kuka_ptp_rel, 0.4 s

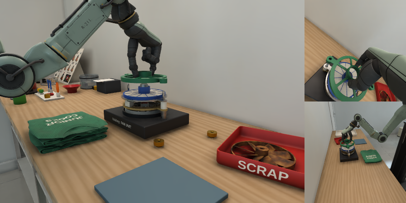R joints 21 25 109 6 -98 -7, 649 -173 187, -1 0 -100, 98 -19 -1, 31, tips 19 21 149, 19 89 150, 8 54 76, -13 51 67. Torso joints 646. Base. Camera 81 -676 269, 75 62 -24, 63 -77 -2

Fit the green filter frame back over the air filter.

PTP_REL {A1 -0.05, A2 -0.64, A3 -0.42, A4 -0.03, A5 1.32, A6 -0.45}
GRIP(15.6)
